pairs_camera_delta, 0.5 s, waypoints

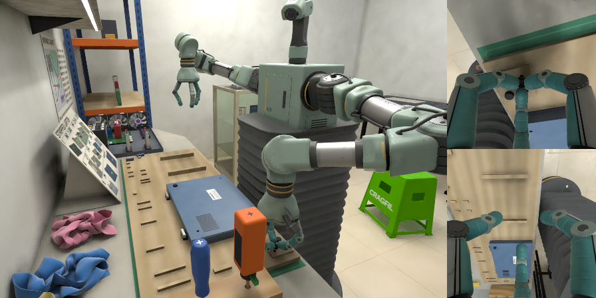R -148 -199 1131, 0 94 33, 99 4 -13, 60, tips 0 -38 146, 33 19 147, -33 19 147. L 126 236 634, 0 94 34, -79 21 -57, 9, tips 0 13 132, 11 -6 132, -11 -6 132. Base. Camera 467, 0 -94 -33

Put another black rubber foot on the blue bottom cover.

R: position x=+0 y=+0 z=+0 rotation rx=-0.1 ry=+0.0 rz=+0.0 grip=+1 thumb thumb_x=+0 thumb_y=+0 thumb_z=+0 index index_x=+0 index_y=+0 index_z=+0 middle middle_x=+0 middle_y=+0 middle_z=+0 | L: position x=-31 y=-70 z=+62 rotation rx=-0.4 ry=+12.3 rz=+4.4 grip=-9 thumb thumb_x=+0 thumb_y=-5 thumb_z=-3 index index_x=-7 index_y=+4 index_z=-5 middle middle_x=+6 middle_y=+4 middle_z=-5 | base forward=+0 left=+0 turn_left=+0.0
